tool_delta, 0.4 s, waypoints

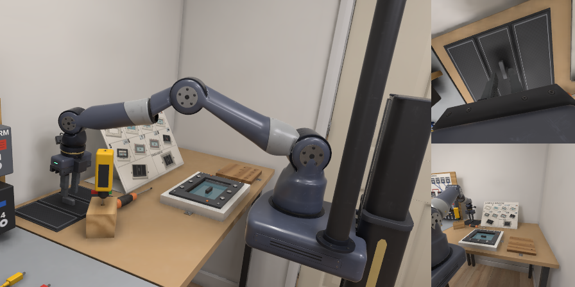R -401 429 891, -9 100 3, 40 1 92, 26. Base. Camera 481, 3 25 97, 99 -11 0

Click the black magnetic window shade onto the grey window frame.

R495501529499500500500 B500500500
